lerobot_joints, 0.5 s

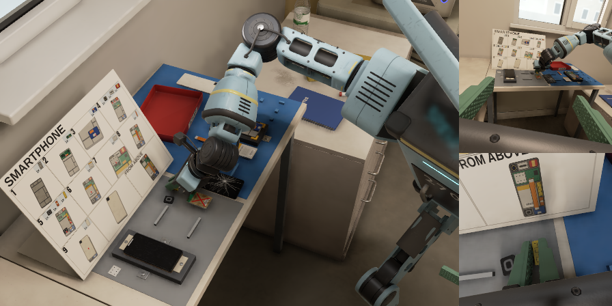R joints -20 108 25 111 -134 70 114, 489 -568 18, 31 -58 -76, -88 -47 0, 10. L joints 54 29 -2 135 -81 68 -29, 411 107 252, 17 -98 -7, -98 -16 -9, 110. Torso joints 316. Base. Camera 986 257 1081, -45 -54 -71, -76 65 -1
{"right_j1.pos": -20.3, "right_j2.pos": 107.9, "right_j3.pos": 25.4, "right_j4.pos": 110.8, "right_j5.pos": -133.9, "right_j6.pos": 69.7, "right_j7.pos": 114.4, "right_grip.pos": 9, "left_j1.pos": 54.1, "left_j2.pos": 28.7, "left_j3.pos": -1.8, "left_j4.pos": 134.5, "left_j5.pos": -81.1, "left_j6.pos": 68.3, "left_j7.pos": -29.4, "left_grip.pos": 100, "t1.pos": 316.0, "forward.pos": 0.0, "left.pos": 0.0, "turn_left.pos": 0.0}

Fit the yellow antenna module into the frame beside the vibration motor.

{"right_j1.pos": -15.9, "right_j2.pos": 105.5, "right_j3.pos": 25.1, "right_j4.pos": 112.6, "right_j5.pos": -132.8, "right_j6.pos": 72.7, "right_j7.pos": 111.2, "right_grip.pos": 6, "left_j1.pos": 54.1, "left_j2.pos": 28.7, "left_j3.pos": -1.8, "left_j4.pos": 134.6, "left_j5.pos": -81.1, "left_j6.pos": 68.3, "left_j7.pos": -29.4, "left_grip.pos": 100, "t1.pos": 316.0, "forward.pos": 0.0, "left.pos": 0.0, "turn_left.pos": 0.0}
